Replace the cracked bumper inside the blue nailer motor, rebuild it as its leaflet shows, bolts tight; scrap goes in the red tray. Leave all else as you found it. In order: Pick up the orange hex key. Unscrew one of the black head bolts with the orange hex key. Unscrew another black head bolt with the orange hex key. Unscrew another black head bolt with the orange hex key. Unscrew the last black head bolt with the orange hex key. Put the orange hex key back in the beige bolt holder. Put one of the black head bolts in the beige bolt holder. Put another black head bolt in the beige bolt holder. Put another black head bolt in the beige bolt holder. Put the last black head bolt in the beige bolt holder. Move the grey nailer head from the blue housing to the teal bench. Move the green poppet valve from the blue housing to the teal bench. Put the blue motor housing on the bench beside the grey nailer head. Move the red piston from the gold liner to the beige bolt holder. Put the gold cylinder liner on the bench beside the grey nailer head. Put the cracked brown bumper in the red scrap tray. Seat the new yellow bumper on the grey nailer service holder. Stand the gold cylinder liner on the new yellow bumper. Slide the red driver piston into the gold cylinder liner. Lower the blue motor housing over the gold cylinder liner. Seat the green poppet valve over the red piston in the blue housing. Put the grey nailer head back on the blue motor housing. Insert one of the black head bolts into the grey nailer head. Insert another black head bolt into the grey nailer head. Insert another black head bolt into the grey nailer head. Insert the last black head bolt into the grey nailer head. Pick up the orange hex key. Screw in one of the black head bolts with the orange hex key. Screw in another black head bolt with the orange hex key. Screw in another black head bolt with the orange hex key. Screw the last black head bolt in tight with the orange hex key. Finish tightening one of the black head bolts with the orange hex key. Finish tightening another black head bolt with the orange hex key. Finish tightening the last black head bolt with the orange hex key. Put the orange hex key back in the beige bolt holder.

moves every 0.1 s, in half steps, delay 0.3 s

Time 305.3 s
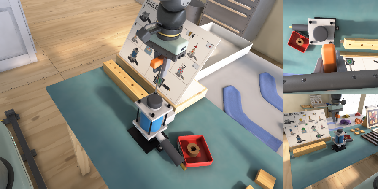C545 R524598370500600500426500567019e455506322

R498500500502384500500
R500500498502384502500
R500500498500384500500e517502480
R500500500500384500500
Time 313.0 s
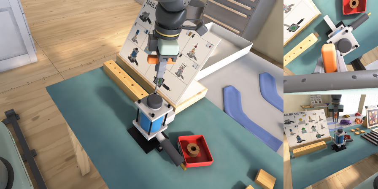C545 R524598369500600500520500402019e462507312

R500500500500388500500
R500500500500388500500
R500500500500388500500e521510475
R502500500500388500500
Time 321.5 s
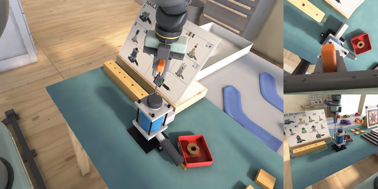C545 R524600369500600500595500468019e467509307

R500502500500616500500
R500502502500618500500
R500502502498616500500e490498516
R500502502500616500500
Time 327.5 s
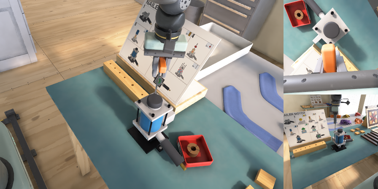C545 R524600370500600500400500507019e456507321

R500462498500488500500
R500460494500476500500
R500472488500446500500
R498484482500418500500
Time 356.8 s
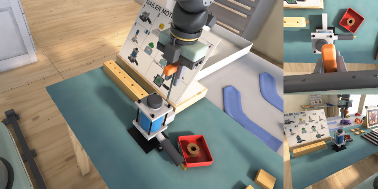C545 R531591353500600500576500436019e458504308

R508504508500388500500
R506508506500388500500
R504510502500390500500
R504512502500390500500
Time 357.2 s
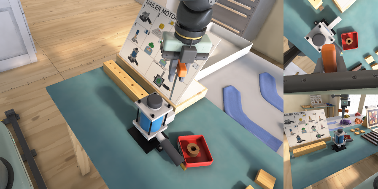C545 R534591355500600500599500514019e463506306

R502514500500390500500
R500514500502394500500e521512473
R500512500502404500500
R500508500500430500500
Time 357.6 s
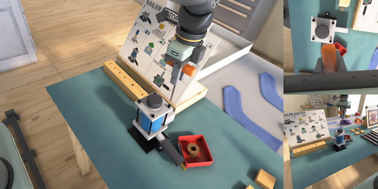C545 R535593356500600500555500583019e467508302

R498506502500458500500
R498504500500480500500
R500502498500494500500
hold
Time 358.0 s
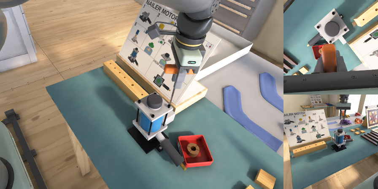C545 R535596356500600500490500599019e471510298

R500498500500500500500
R500500500
R500504500
R500510500
R500514500
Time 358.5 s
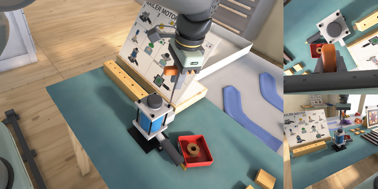C545 R535596356500600500480500598019e471511297

R500514500
hold
hold
R500502500500546500500
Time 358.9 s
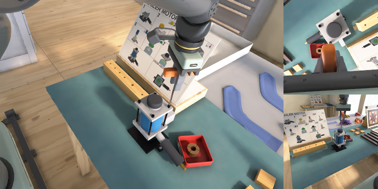C545 R535598356500600500480500598019e472511297

R500502498500592500500
R500502500500608500500
R500502500500610500500
R500502500498610500500
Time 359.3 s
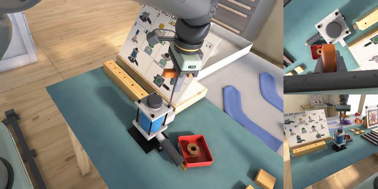C545 R535599356500600500494500600019e471511298

R500502500500610500500
R500502500500610500500
R500502500500610500500
R498502500498610500500
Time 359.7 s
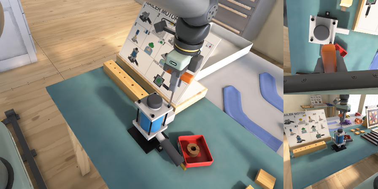C545 R535599356500600500569500572019e468509303

R498502500500610500500
R498502500500610500500
R500502500500610500500
R500502502500610500500
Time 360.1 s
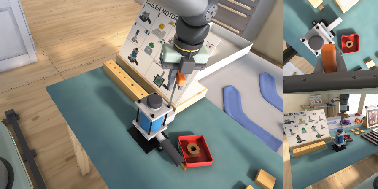C545 R534599356500600500600500497019e465508308

R500502502500610500500
R500502502500610500500
R500502502500610500500
R500502502500610500500
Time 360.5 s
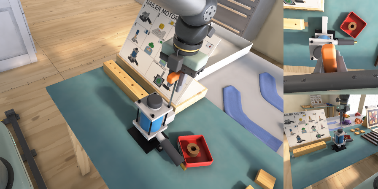C545 R534599356500600500565500424019e462507312

R500502502500610500500
R500502502500610500500
R500502502500610500500
R502502502500610500500
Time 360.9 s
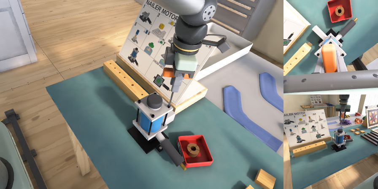C545 R534599356500600500487500401019e460507317

R502502502500610500500
R502502500500610500500e494500512
R502502500500610498500
R502502500500610498500
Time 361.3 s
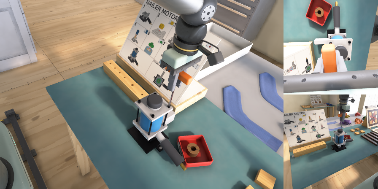C545 R534599356500600500418500443019e458508321

R502502500500610500500
R502502500500610500500
R502500500500602500500
R500494500498562500500
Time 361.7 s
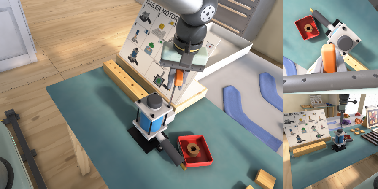C545 R534599356500600500403500523019e456508325

R500488500500514498500
R500490500500454498500
R498496502500406500500
R500500502500388502500
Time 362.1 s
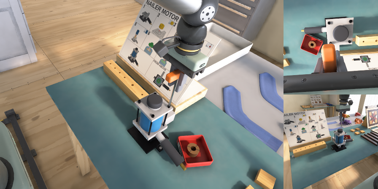C545 R535599356500600500439500579019e454509329

R498500500500386500500
R498500500500384500500
R498500500500382500500
R500500498500384500500
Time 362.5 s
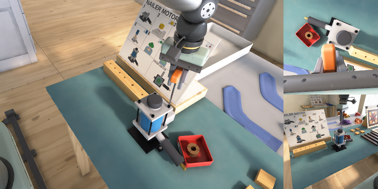C545 R534598356500600500406500534019e455508325

R500500498500384500500
R498500500500384502500
R498500500500384502500
R500500498500384500500
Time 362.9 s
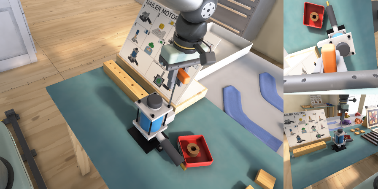C545 R534598356500600500414500449019e457507321

R500500498500384500500
R500500500500384500500
R500500500500384500500
R500500498500384500500
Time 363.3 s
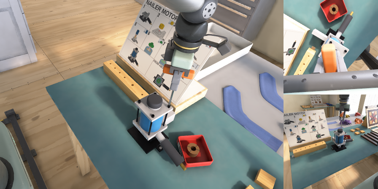C545 R534598356500600500485500401019e459507316

R502500498500384500500
R502500500500384500500
R500500500500382500500
R500500500500382500500e517506474
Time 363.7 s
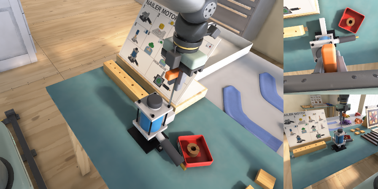C545 R534598356500600500566500425019e461507312

R502500500500384500500
R502500500500384500500
R500500502500384500500
R500500500500384500500
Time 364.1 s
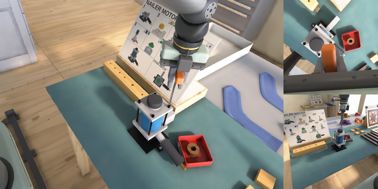C545 R534598356500600500600500504019e464507308

R502502500500392500500
R500506500500434500500
R500510502500476500500
hold
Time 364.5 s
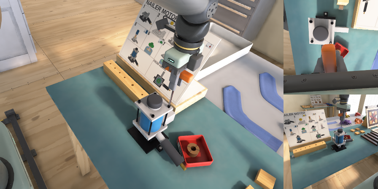C545 R535598356500600500560500580019e468509303

R500502500
hold
hold
R500502500500550500500
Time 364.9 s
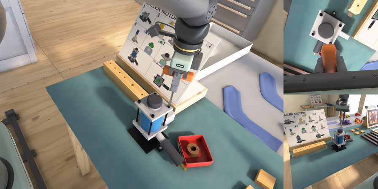C545 R535599356500600500533500594019e469510302

R500502500500598500500
R500502500500616500500
R500502500500616500500
R500502500500616500500
R500502500500616500500
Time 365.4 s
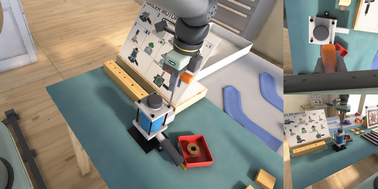C545 R535599356500600500573500569019e468509303

R498502500500616500500
R498502500500618500500
R498502500500618500500
R500502502500616500500
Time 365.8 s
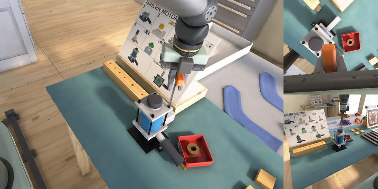C545 R534599356500600500599500488019e465508308

R500502502500616500500
R500502502500616500500
R500502502500616500500
R500502502500616500500
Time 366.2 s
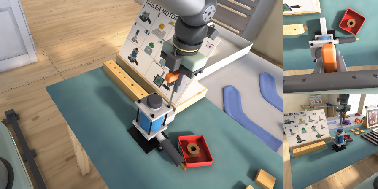C545 R534599356500600500553500415019e462507313

R500502502500616500500
R500502502500616500500
R502502502500616500500
R502502500500616500500
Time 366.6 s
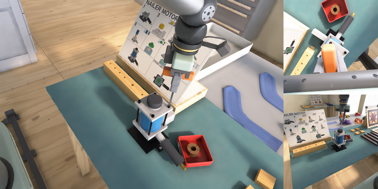C545 R534599356500600500468500405019e459507317

R502502500500618500500
R502502500500618498500
R502502500500616498500e492502516
R502502500500616500500
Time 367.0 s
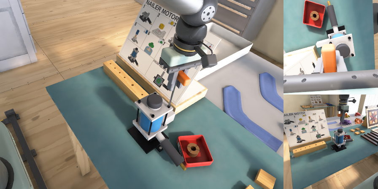C545 R534599356499600500406499465019e457508322

R502502500500616500500
R502502500498608500500
R500494500500568500500
R500488500500516500500
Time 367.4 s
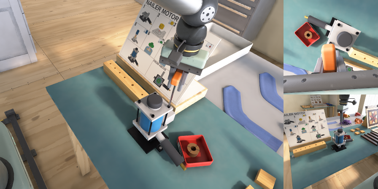C545 R535599356499600501413499550019e456508326

R500488500500454498500
R498496502500406500500
R498500500500388500500
R500500500500384500500
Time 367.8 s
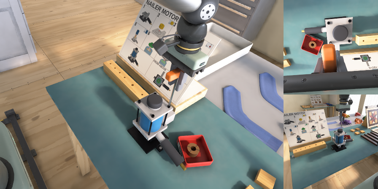C545 R535598356500600500435500576019e454509329

R498500500500384500500
R500500500500384500500
R500500500500384500500
R500500500500384502500
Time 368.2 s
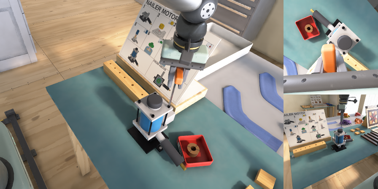C545 R534598356500600500400500502019e456508325

R498500498500384502500
R498500498500384500500
R500500498502384500500
R500500500500382500500
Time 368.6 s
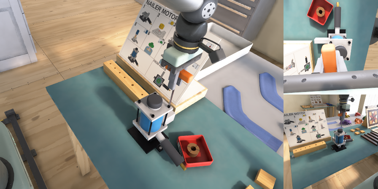C545 R534598356500600500435500424019e458507320

R500500498500384500500
R500500498500384500500
R502500498500384500500
R502500500500384500500
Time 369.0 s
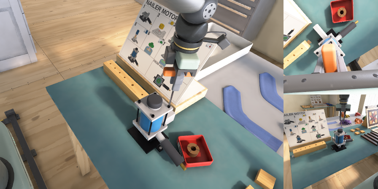C545 R534598356500600500518500402019e460507316

R500500500500384500500
R500500500500384500500
R502502500500384500500e515504474
R502502500500384500500
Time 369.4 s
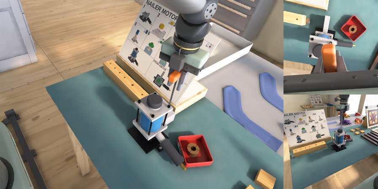C545 R534598356500600500587500451019e462507312

R502500498500384500500
R500498500500384500500
R500500502500384500500
R502502502500392500500
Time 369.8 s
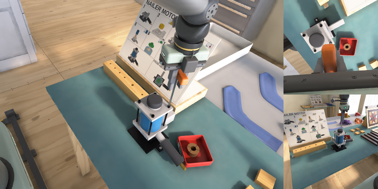C545 R535598356500600500593500536019e465508307

R500506500500432500500
R500508500
R500506500500496500500
hold
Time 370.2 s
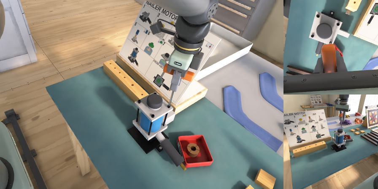C545 R535599356500600500538500593019e468509303

R500502500
hold
R500502500500508500500
R500502500500550500500
R500502500500594500500
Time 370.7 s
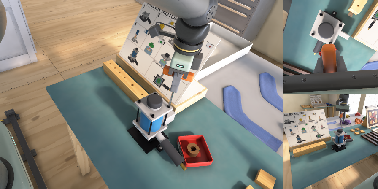C545 R535599356500600500533500594019e469510302

R500502500500614500500
R500502500500616500500
R500502500500616500500
R500502500500616500500
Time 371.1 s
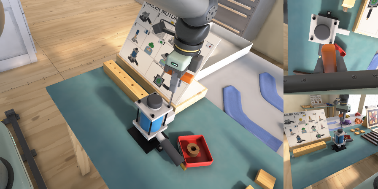C545 R535599356500600500565500576019e468509304

R498502500500616500500
R498502500500616498500
R498502502500616500500
R500502502500618500500
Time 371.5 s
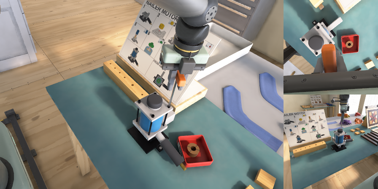C545 R534600356500600500600500498019e465508309

R500502502500618500500
R500502502500616500500
R500502502500616500500
R500502502500616500500
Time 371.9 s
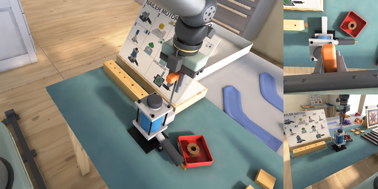C545 R534600356500600500562500421019e462507313

R500502502500616500500
R502502500500616500500
R502502500500616500500
R500502500500616498500
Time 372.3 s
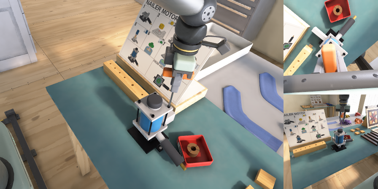C545 R534600356500600500478500402019e459507318

R500502502500616498500
R502502502500616500500
R502502500500616500500e496504516
R502502500500618500500
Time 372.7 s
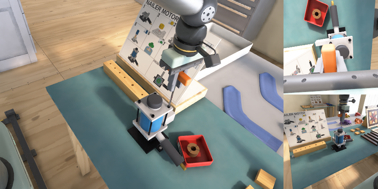C545 R534600356500600500411500455019e457508323

R502502500500616500500
R502502500500608500500
R500494500500568498500
R500488500500516498500
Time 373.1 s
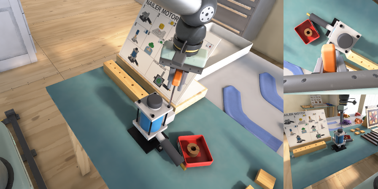C545 R535600356500600500409500540019e455509327

R500488502500454500500
R500496502500406500500
R500500500500388500500
R498500500500384500500
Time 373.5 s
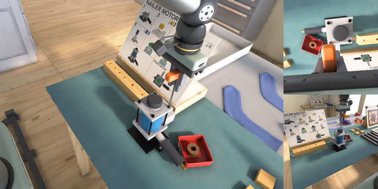C545 R535599356500600500439500579019e454509329

R498500500500384500500
R498500500500384500500
R498500500500384500500
R500500498500384502500
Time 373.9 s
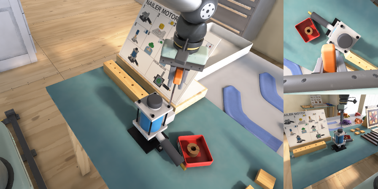C545 R534598356500600500401500513019e455508325

R500500498500384502500
R500500498500382500500
R498500498500382500500
R500500500500384500500
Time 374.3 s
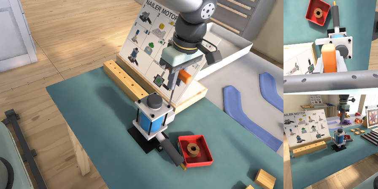C545 R534598356500600500427500432019e458507320

R500500500500384500500
R500500498500384500500
R500500498500384500500
R502502500500384500500
